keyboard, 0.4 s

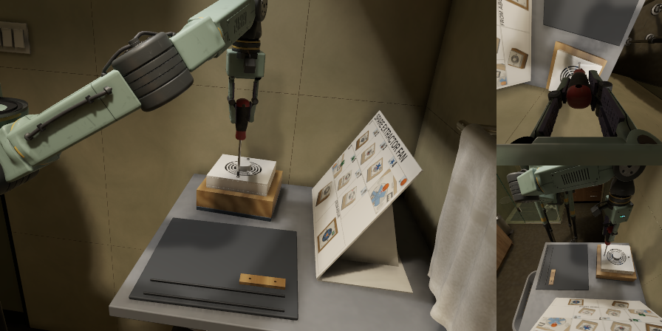R 2 258 931, 0 100 0, -99 0 -13, 31. Base. Camera 522, 3 39 92, 100 -7 0

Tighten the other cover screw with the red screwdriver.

> s1 e8 x11
